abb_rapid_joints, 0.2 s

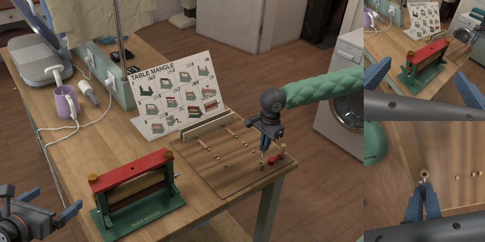R joints 114 59 -118 124 -84 77 -26, 630 -278 132, 0 0 -100, 100 -5 0, 7. L joints -45 83 62 119 -47 49 -41, 629 471 365, 53 -76 -37, -82 -58 0, 110. Torso joints 686. Base. Camera 1 536 1032, 64 -45 -62, -58 -81 -1
T_ROB_R: MoveAbsJ [114.4,59.3,-117.9,124.3,-83.9,77.5,-25.6], vmax, fine, tool0;
T_ROB_R: g_MoveTo 7.1;
T_ROB_L: MoveAbsJ [-45.3,82.9,62.1,118.8,-46.9,49.3,-41.1], vmax, fine, tool0;
T_ROB_L: g_MoveTo 110.0;
Set_torso [685.6];
Set_base [0.0,0.0,0.0];

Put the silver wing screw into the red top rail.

T_ROB_R: MoveAbsJ [114.5,59.2,-117.7,124.2,-83.5,77.8,-25.6], vmax, fine, tool0;
T_ROB_R: g_MoveTo 0.0;
T_ROB_L: MoveAbsJ [-45.3,83.0,62.2,118.8,-47.0,49.3,-41.0], vmax, fine, tool0;
Set_base [0.0,-0.1,0.0];
